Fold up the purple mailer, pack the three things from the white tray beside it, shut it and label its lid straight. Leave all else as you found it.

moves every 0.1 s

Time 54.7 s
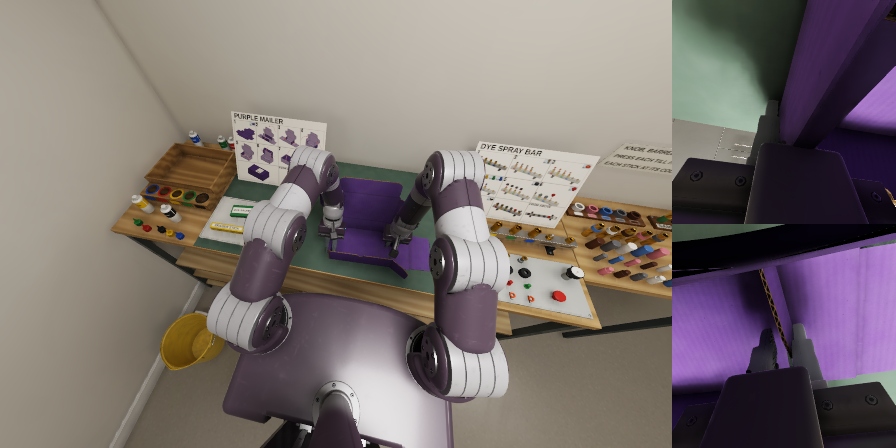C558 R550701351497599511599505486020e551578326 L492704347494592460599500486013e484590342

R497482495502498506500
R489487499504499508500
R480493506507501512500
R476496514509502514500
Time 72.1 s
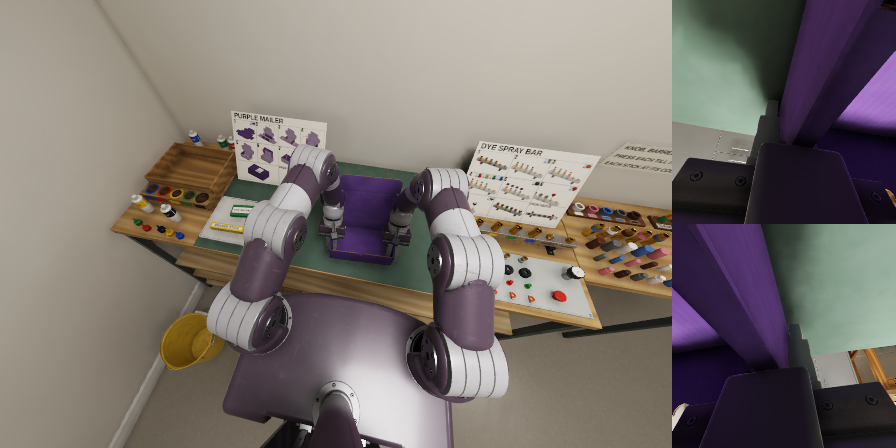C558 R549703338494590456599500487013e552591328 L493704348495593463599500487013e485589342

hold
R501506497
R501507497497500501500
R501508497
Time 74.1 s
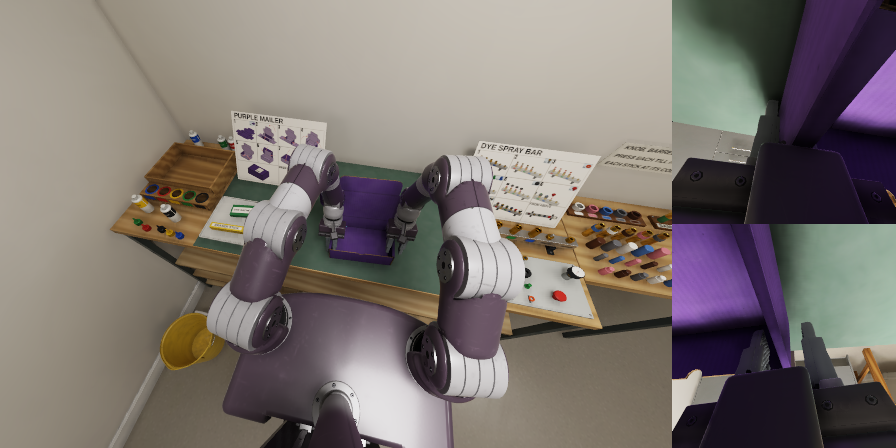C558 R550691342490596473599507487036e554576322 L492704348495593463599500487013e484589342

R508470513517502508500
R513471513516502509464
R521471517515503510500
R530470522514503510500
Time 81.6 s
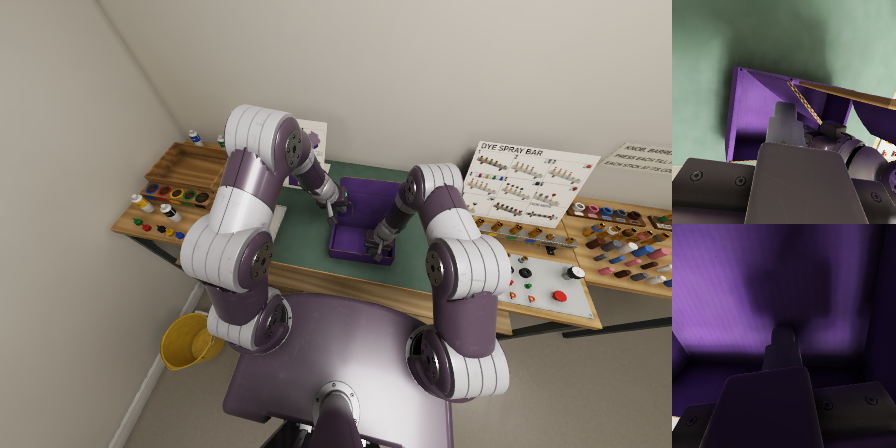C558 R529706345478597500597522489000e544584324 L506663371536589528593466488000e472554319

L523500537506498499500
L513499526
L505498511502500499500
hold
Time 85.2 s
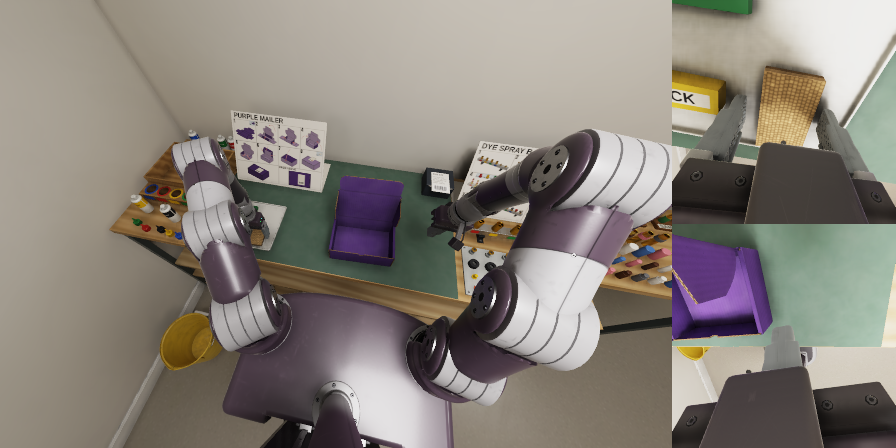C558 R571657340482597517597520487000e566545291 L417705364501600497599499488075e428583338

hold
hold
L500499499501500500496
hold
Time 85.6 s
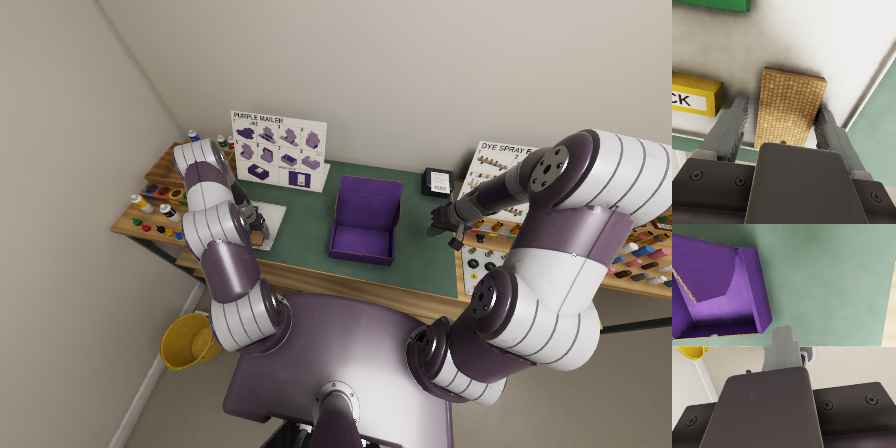C558 R571657340482597517597521487000e566545291 L416705364500600498599500488071e427584339

L500499500500500500496
hold
L501499499500500500496
hold
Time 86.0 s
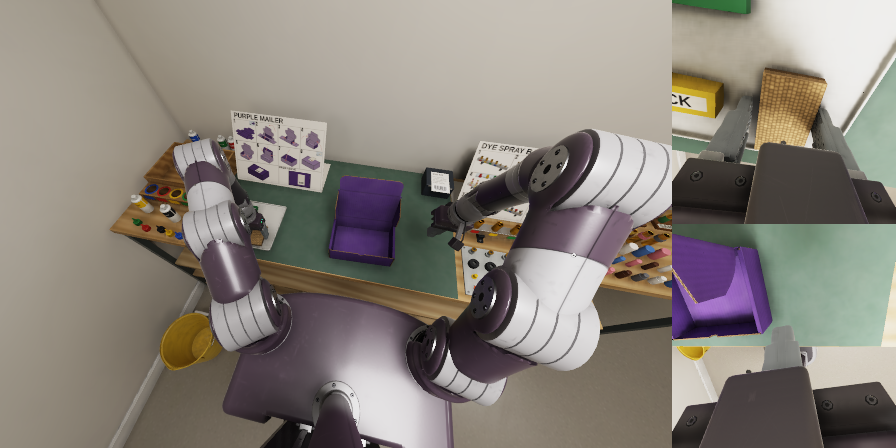C558 R571657340482597517597521487000e566545291 L417705364500600498599499488063e428584339

L500499499500500500496
L500499499
L500499499500500500496
hold
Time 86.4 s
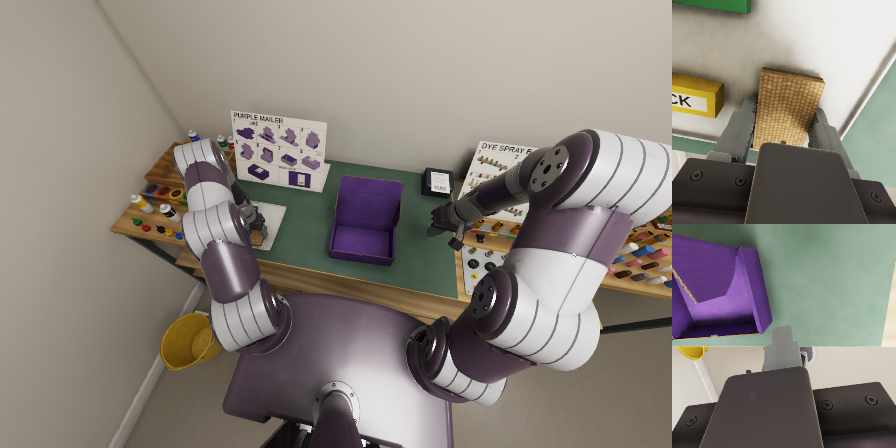C558 R571657340482597517597521487000e566545291 L416705364500600498599499488056e427584339

L501499499500500500496
hold
L500499499500500501496
L500499499
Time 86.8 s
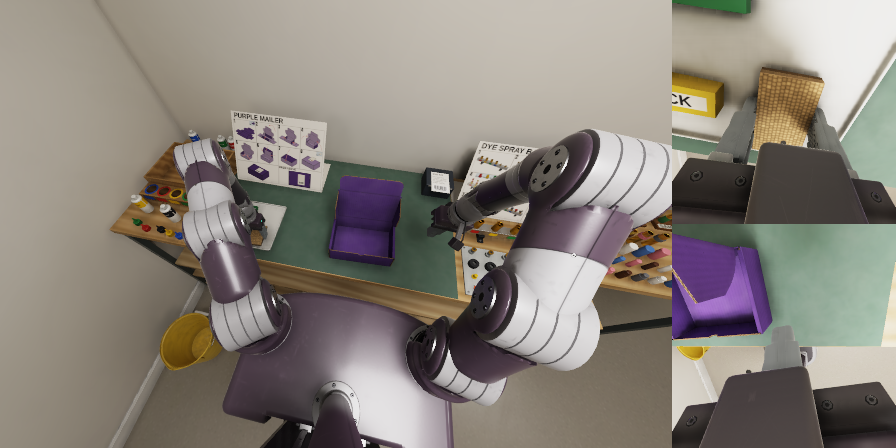C558 R571657340482597517597521487000e566545291 L416705364500600498599500488053e428584339

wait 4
L501499498
hold
hold
L500499499
hold
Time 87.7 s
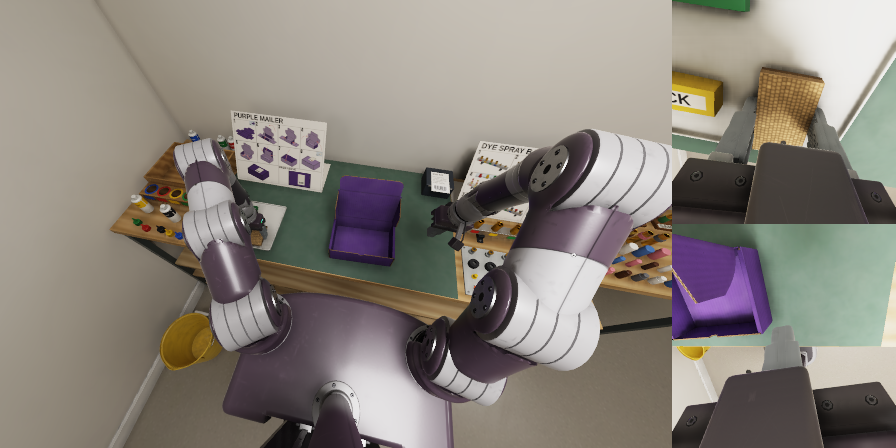C558 R571657340482597517597521487000e566545291 L417705364500600498599500488053e428584339

L502495499
L511474497
L522453494
L534446490
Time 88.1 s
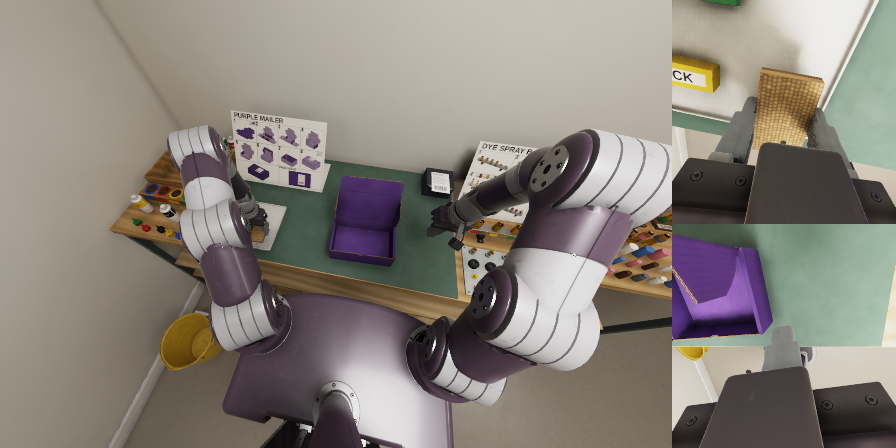C558 R571657340482597517597520487000e566545291 L423693362499600499599501488053e432575336

L543453487500500499500
Re500500500 L553470485e535469492
L560486483
L564494482499501499500
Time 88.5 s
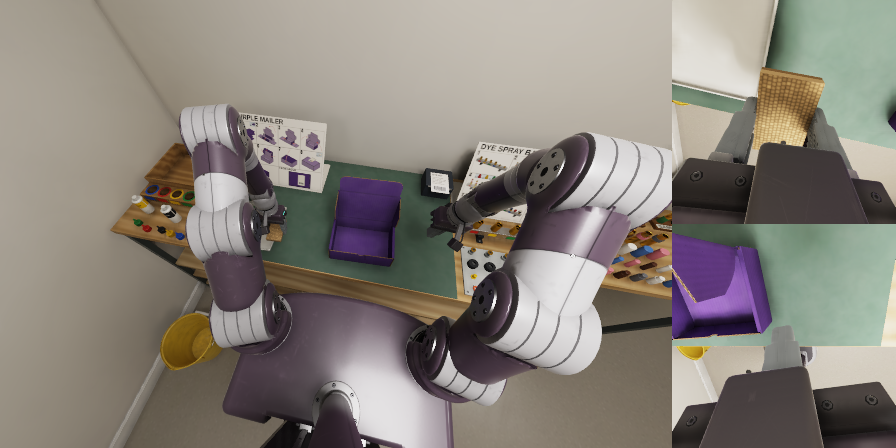C558 R571658340482597517597521487000e566546291 L445683357499600499599501488053e447561332

L565496482
L564496481
L564496481
L565497483
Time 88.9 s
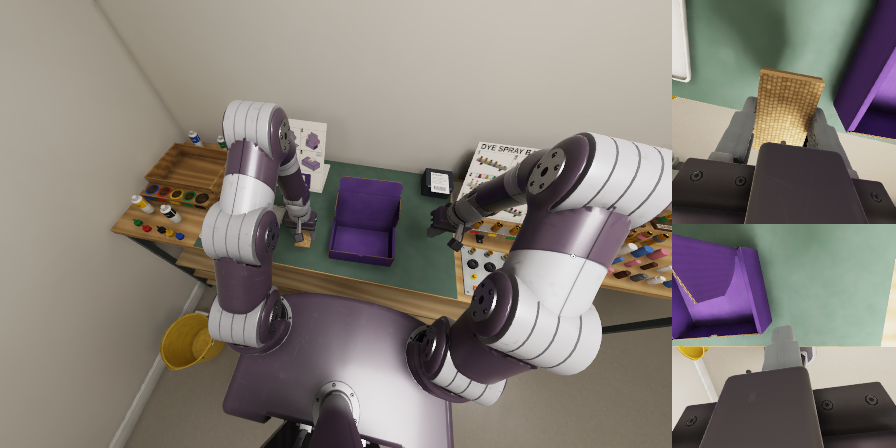C558 R571658340482597517597521487000e566546291 L469682351499600498599501487053e466558329

L565497486500501499500
L566498492
L567499496
L566500503
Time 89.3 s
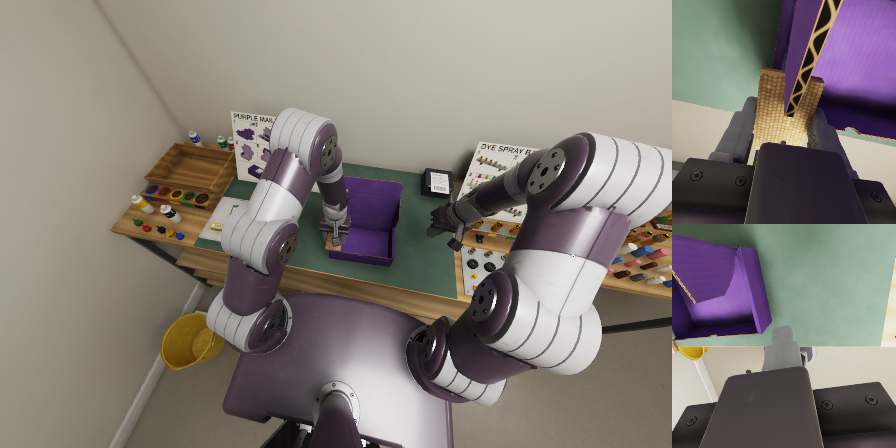C558 R570658340482597517597521487000e565546291 L499681347499600498599501486053e484559325

L566500508500500499500
L565500513
L563502514
L552513513
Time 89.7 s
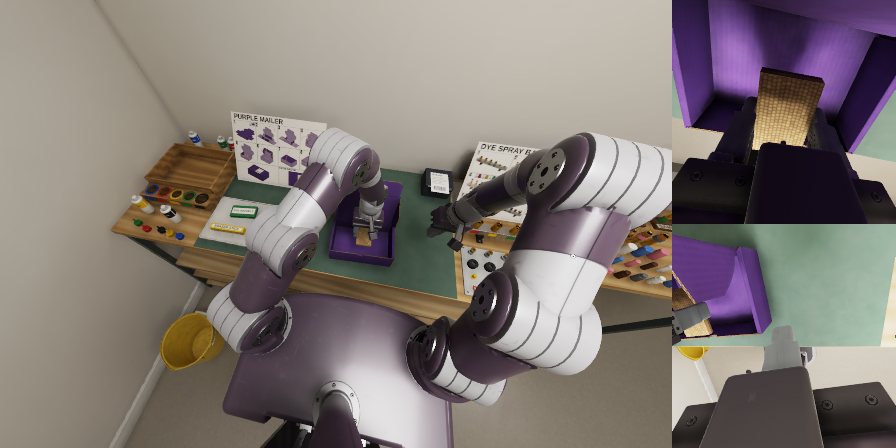C558 R570658340482597517597521487000e565546291 L526682353499600498599501486053e499567323

L538526510
L520537506
L507542502
L500540500
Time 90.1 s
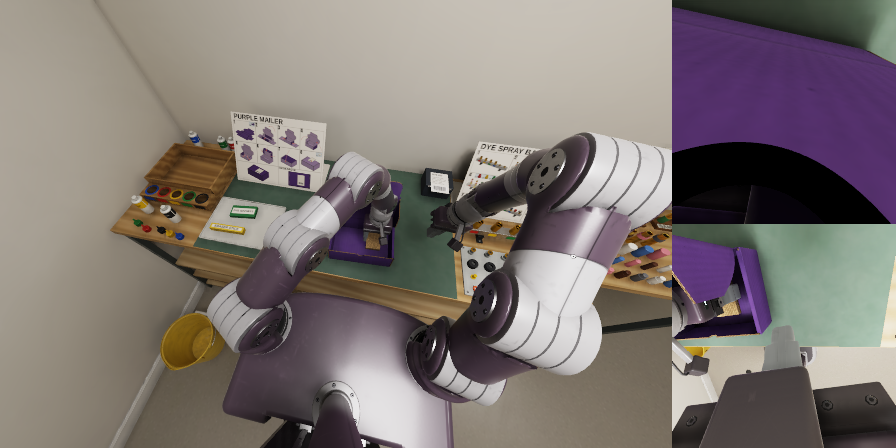C558 R570658340482597517597521487000e565546291 L533698355499600498599500486053e506582326

L499534499501500499516
L499519500
L499506500
hold
L499499499500500500500
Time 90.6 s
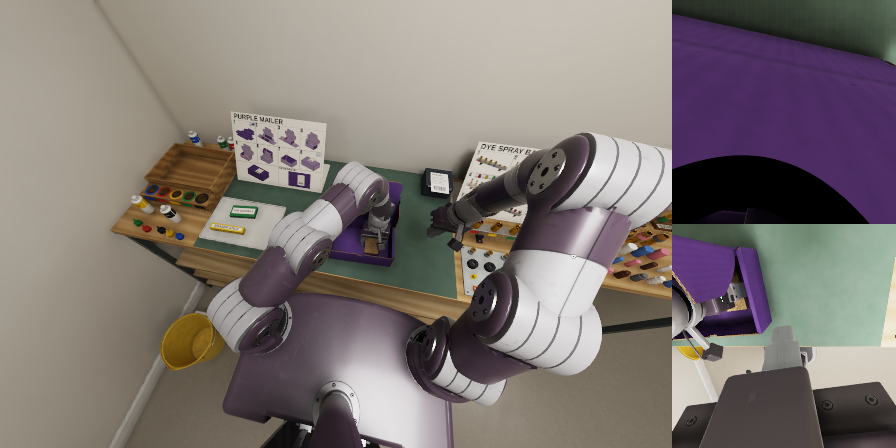C558 R570658340482597517597521487000e565546291 L533705356500600499599500486069e508590328

L499499499
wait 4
L498499500
hold
hold
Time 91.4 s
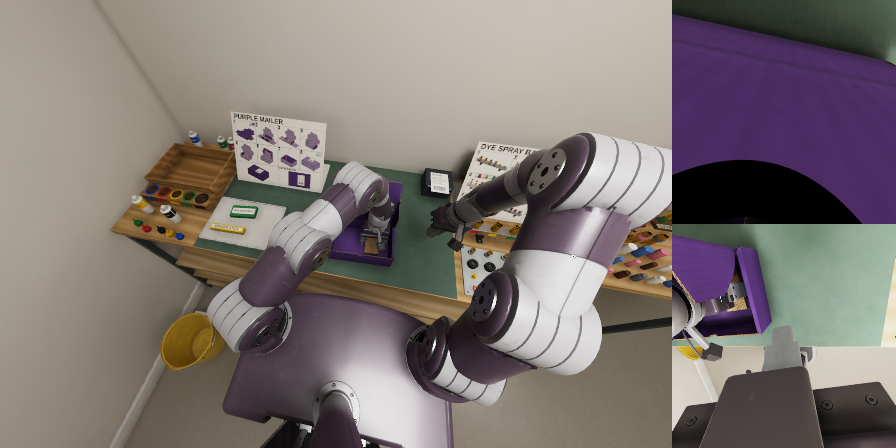C558 R570658340482597517597521487000e565546291 L533705356500600498599500486069e508590328

hold
L499472498
L497446497
L485441494
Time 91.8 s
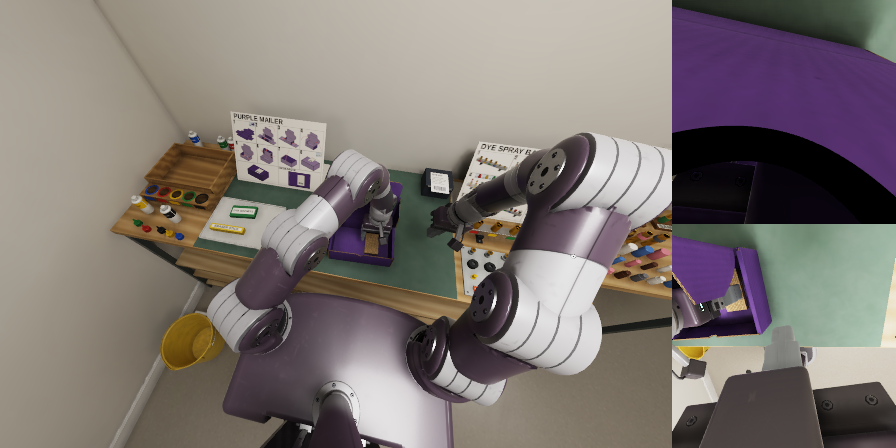C558 R570658340481597517597521487000e565546291 L532691355500600499599500486069e506581325

L470452490
L453471487
L441487485
L435496485
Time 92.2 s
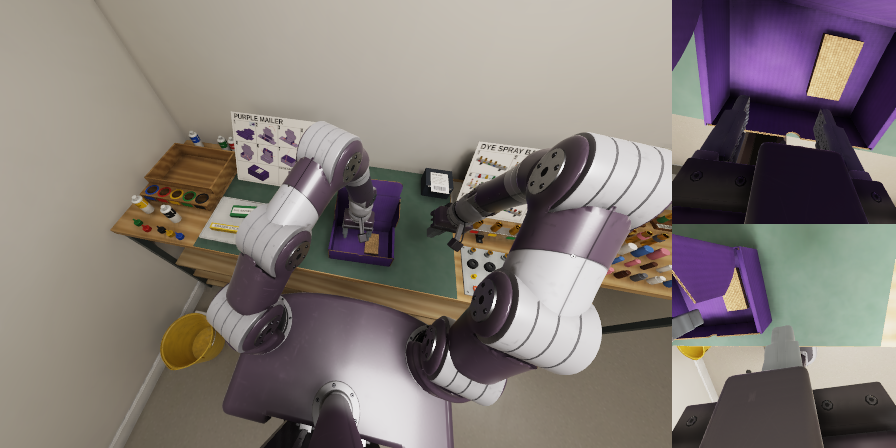C558 R570658340481597517597521487000e565546291 L512681350501600499599499486069e494564323

L433497486
L433498491
L433498498499498501515
L433499507499492501500
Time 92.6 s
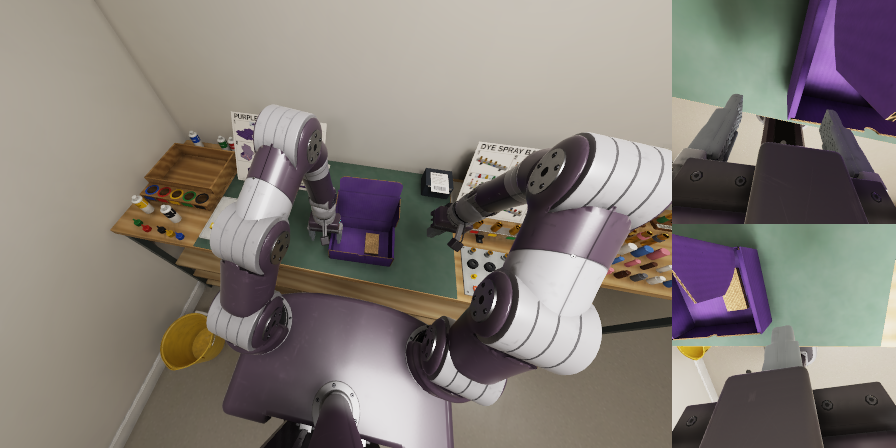C558 R570657340481597517597521487000e566546292 L485680348501600498599499488084e479558325

L435500515500485501500
L438500522500477501500
L442500526500471502500
L444500528500469502500
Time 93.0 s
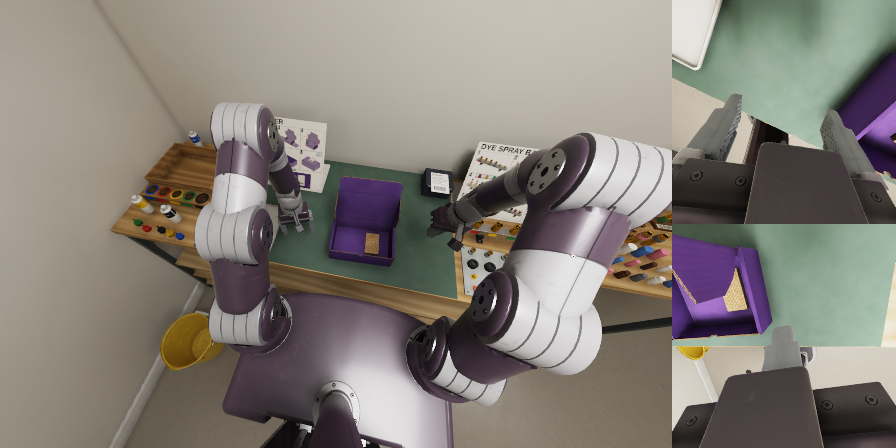C558 R571657340482597517597521487000e566546291 L460681358501600498597500523084e461559330

L444500528500469502500
L444500528500468502500
L445500529501468502500
L445500529501468502500
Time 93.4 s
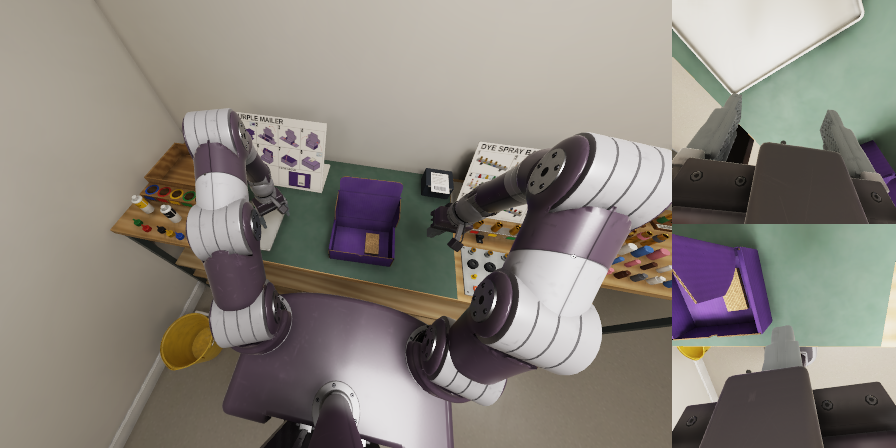C558 R571657340482597517597521487000e566546291 L437681370501600498577501564084e446564334

L445500528500469502500
L445500528500469502500
L445500529501468502500
L445501529502468502500
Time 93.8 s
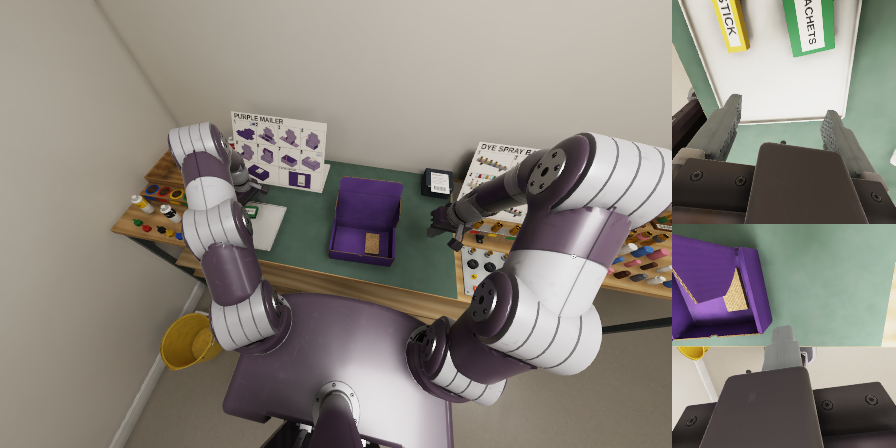C558 R571657340482597517597521487000e566546291 L414681382500600498541502591084e433573337

L446505528503469502500
L453517524504474502500
L463528519504479502500
L479522510503488502500
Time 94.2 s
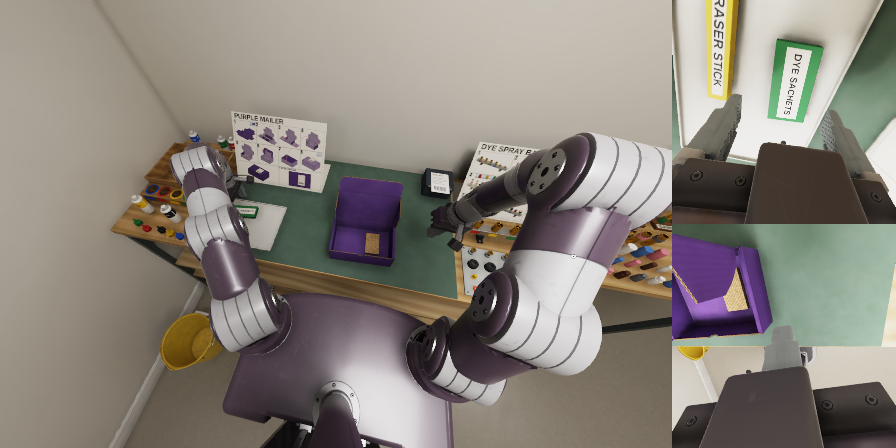C558 R571657340482597517597521487000e566546291 L396689391499600501508499600084e423590340

L493508503
hold
L501498498501500501500
hold
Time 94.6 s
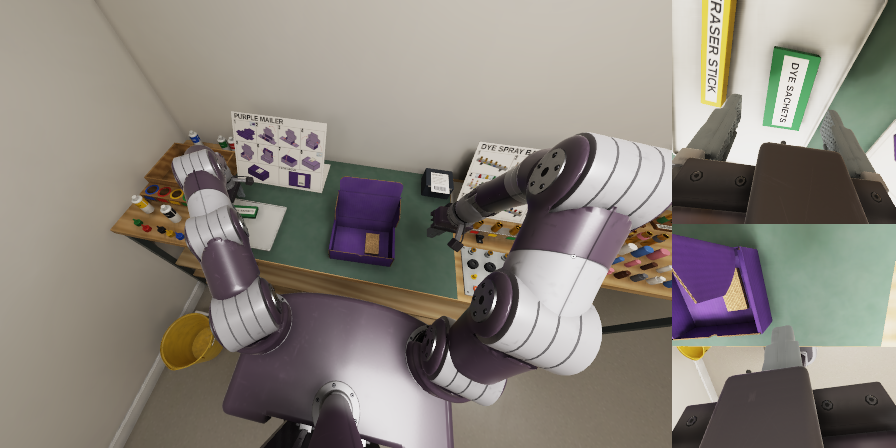C558 R571657340482597517597521487000e566546291 L395690392498600503506497600084e422592340

hold
hold
hold
hold
L502498499
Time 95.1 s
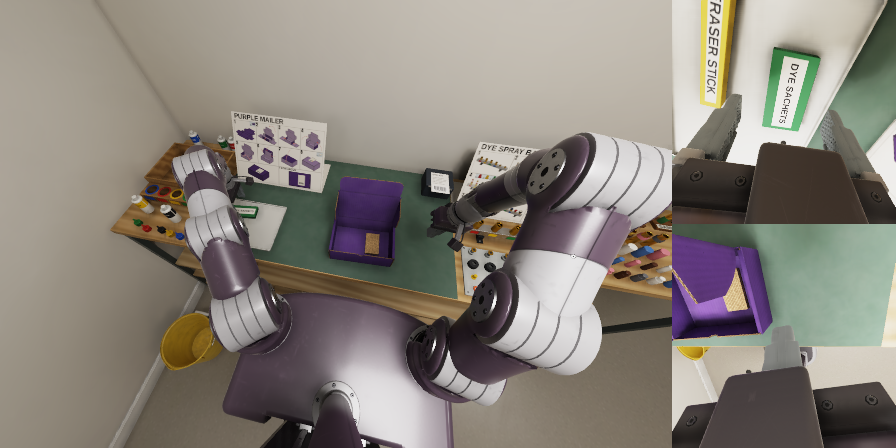C558 R571657340482597517597520487000e566546291 L395690392498600503506497600084e422592340

hold
hold
hold
L500518501499500499496
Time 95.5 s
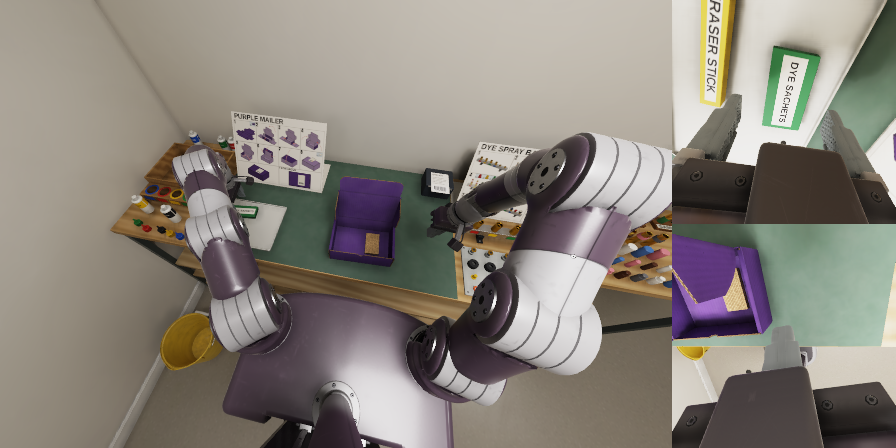C558 R571657340482597517597521487000e566546291 L396691392498600503506497600083e422592340

L499536503497500499500
L499540502498500499496
L500531501
L501518499500500500496
